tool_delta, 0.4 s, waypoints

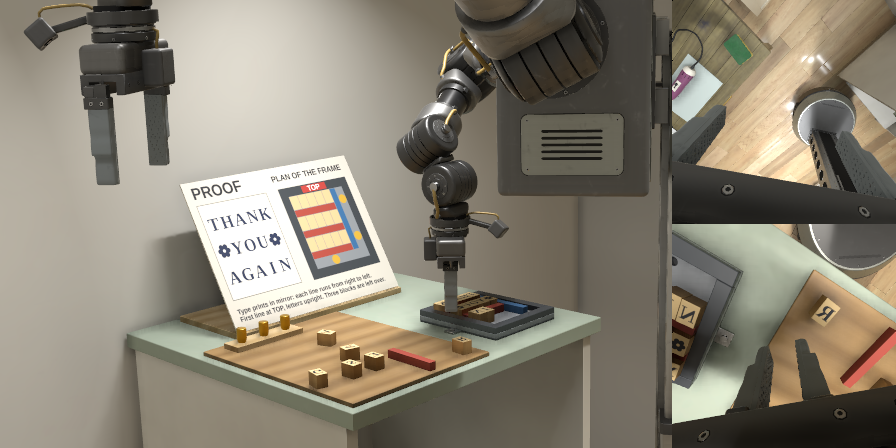R 176 539 1864, -1 100 0, -7 0 -100, 24. L -211 164 1120, 0 100 0, 26 0 97, 110. Camera 621, -1 21 98, 100 4 0

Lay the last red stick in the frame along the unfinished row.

R449588508501500575500 L499500500500500500500
